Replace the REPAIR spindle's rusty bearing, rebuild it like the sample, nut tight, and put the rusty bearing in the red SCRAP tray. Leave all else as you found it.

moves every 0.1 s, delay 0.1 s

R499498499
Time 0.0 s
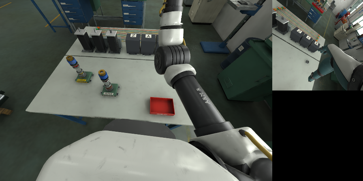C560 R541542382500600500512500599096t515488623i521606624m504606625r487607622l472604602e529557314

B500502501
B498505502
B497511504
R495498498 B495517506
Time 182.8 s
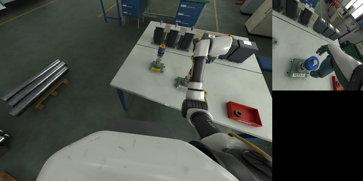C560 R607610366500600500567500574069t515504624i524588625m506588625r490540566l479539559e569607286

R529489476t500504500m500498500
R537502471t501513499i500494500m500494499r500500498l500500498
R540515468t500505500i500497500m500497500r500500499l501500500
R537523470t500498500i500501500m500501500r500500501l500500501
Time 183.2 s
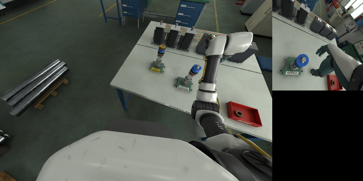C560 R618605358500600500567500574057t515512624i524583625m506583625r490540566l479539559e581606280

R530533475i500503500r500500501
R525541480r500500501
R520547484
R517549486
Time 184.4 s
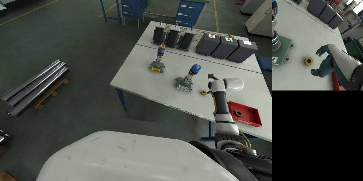C560 R643652340500600500567500575059t515510624i524584625m506584625r490540566l478539560e596612247

hold
R499503502
R499509505
R499517508
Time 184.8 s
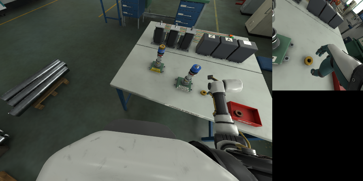C560 R643654340500600500567500575059t515510624i524584625m506584625r490540566l478539560e596612247

R500523510
R500526508
R499524505
R499520502
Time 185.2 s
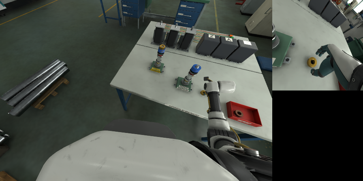C560 R643663343500600500567500575059t515510624i524584625m506584625r490540566l478539560e591615253

R499514500
R499506499500500499500
hold
R499499499
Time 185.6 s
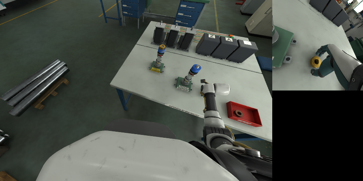C560 R644669344500600500567500575059t515510624i524584625m506584625r490540566l478539560e588616255

Rt500507500i500494500m500494500
Rt500513500i500488500m500488500
Ri500488500m500488500
Rt500511500i500489500m500489500
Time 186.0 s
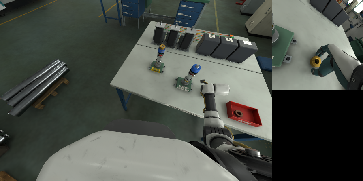C560 R644670344500600500567500575048t515515624i524578626m506579625r490540566l478539560e588616255

Rt500504499i500498499m500499499r500500499l501500499
Rt501515496i499495498m500495497r500500497l501500497
Rt502526493i498490497m500490496
Rt502526492i498488497m499488496r500500497
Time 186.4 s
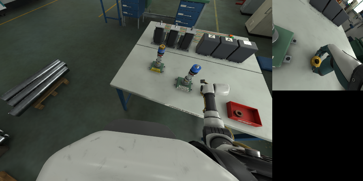C560 R644670344500600500567500575037t515521624i524573625m506574625r490540564l479539558e588616255

Rt502526493i498485497m499485496r500500497l501500497
hold
Rr500500497
Rt502527492r500500497l500500498
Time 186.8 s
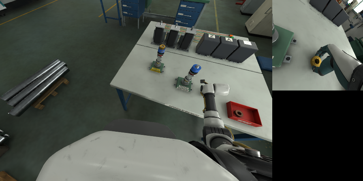C560 R644670344500600500567500575036t515522624i523572625m505573625r490540561l480539555e588616255

hold
Rr500501497l500500498
R499494499
R499487500
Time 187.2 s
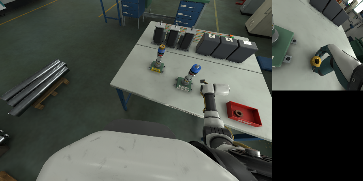C560 R644670344500600500567500575036t515522624i523572625m505573625r491540558l479539553e588616255

R498474500500499500500r499501499l500501499
R496461501500498500500
R493450503500494500500
R489445506500489500500t501527492r500501499l500501499
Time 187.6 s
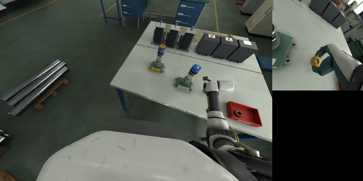C560 R643659344500600500565500576036t515522624i523572625m505573625r490541557l479540552e591615253

R485445508500484500500
R482447510500481500500
R481449511500480500500
R480450511500479500500
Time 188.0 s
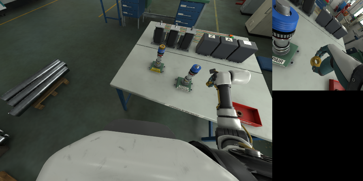C560 R637639348501600500547500588036t515522624i523572625m505573625r490542556l478541551e597609252

R480450511500479501500
R480451511500479501500
R479453512500479500500
R477457513500479500500
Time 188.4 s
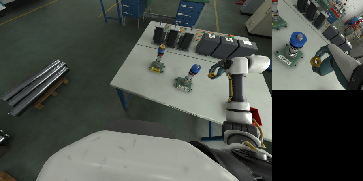C560 R630620352500600500520500598036t515522624i523572625m505573625r490542556l478541551e602603257

R475464514500480500500
R474470515500479500500
R471476516500479500500
R470481517500479501500
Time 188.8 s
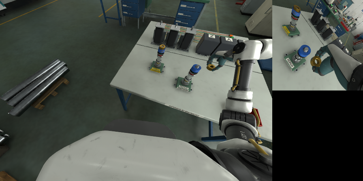C560 R620607358501600500491500600036t515522624i523572625m505573625r490542556l478541551e600598268

R469489517500480501500
R470496517500482500500
R476505513500486500500
R486511507500492500500
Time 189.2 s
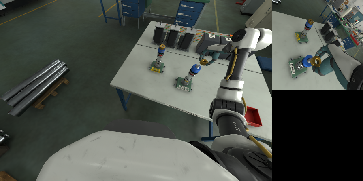C560 R609604365500600500465500594036t515522624i523572625m505573625r490542556l478541551e593596280

R494511501
R498505499
hold
hold
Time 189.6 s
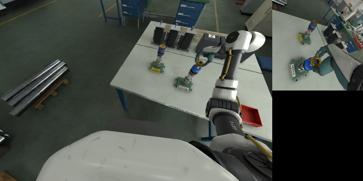C560 R607608366500600500461500592036t515522624i523572625m505573625r490542556l478541551e591597281

hold
R498502498
R499506497
R499510497
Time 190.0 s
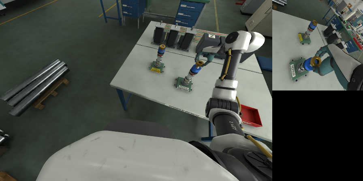C560 R607609366500600500461500592036t515522624i523572625m505573625r490542556l478541551e591597281

R499509498
hold
R499500499
hold
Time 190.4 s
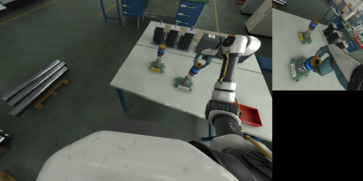C560 R607612366500600500461500592036t515522624i523572625m505573625r490542556l478541551e591599280

hold
R498500500500521500500
R498500500500542500500
R498500500500554500500
R498500501500557500500
